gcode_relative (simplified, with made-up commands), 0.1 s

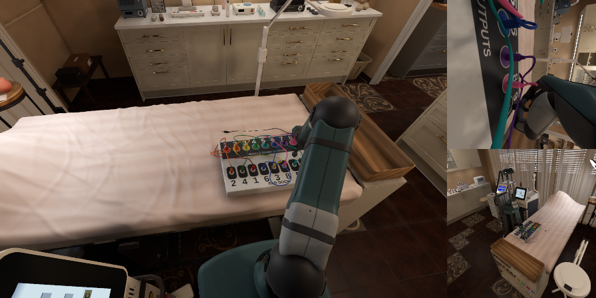R 620 -404 71, 12 -70 -71, 99 16 0, 1, tips 17 34 107, 18 56 109, 7 45 64. Base. Head -12 49. Camera 16 156 798, 64 -14 -75, -21 -98 0

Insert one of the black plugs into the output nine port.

G91 G1 X-0.4 Y-0.1 Z-1.6 A0.0 B0.0 C0.0 S0.0
M100 (middle) 0.0 -0.1 -1.6
